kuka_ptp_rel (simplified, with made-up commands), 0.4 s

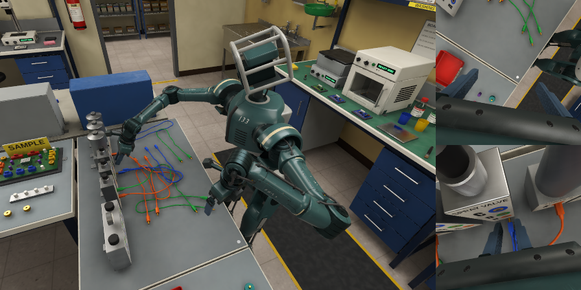R joints 78 43 -86 84 59 -65 49, 625 -253 91, 49 -3 -87, -4 -100 1, 23. L joints 81 83 -50 122 114 -103 -24, 332 316 292, 9 -24 -97, -93 -36 1, 110. Torso joints 456. Base. Camera 573 781 940, -34 -71 -62, -91 41 3

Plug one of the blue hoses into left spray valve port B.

R: PTP_REL {A1 -4.39, A2 -3.43, A3 -0.66, A4 -5.42, A5 -3.76, A6 3.86, A7 2.45}
R: GRIP(22.7)
L: PTP_REL {A1 0.02, A2 0.05, A3 0.02, A4 0.08, A5 0.04, A6 0.02, A7 0.03}
